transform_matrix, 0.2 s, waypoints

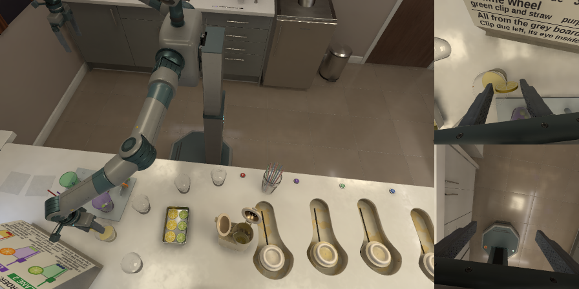R 621 1 396, 0 0 -100, 0 -100 0, 128. L 313 859 95, -11 0 -99, 99 -2 -11, 58. Base. Camera -222 1100 1202, 4 -55 -83, -100 -9 1
right matrix: 1.000 0.000 -0.002 0.621 0.000 -1.000 -0.002 0.001 -0.002 0.002 -1.000 0.396; gripper: 0.128
left matrix: 0.021 0.994 -0.111 0.313 1.000 -0.021 0.002 0.859 0.000 -0.111 -0.994 0.095; gripper: 0.058
base: 0.000 0.000 0.000

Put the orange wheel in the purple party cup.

right matrix: 1.000 0.000 -0.001 0.621 0.000 -1.000 -0.001 0.001 -0.001 0.001 -1.000 0.396
left matrix: 0.021 0.994 -0.110 0.314 1.000 -0.020 0.003 0.853 0.001 -0.110 -0.994 0.117
